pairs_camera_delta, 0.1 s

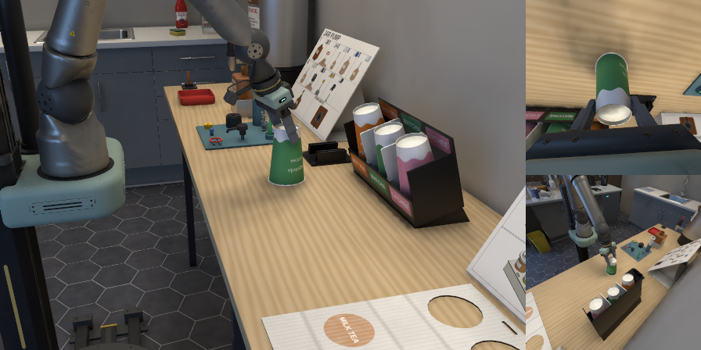R 55 -97 1214, 35 78 52, -43 -35 83, 59. Camera 502, 0 -92 -39

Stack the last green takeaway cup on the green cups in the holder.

position x=+4 y=-16 z=-10 rotation rx=-0.2 ry=+0.7 rz=-0.5 grip=-1
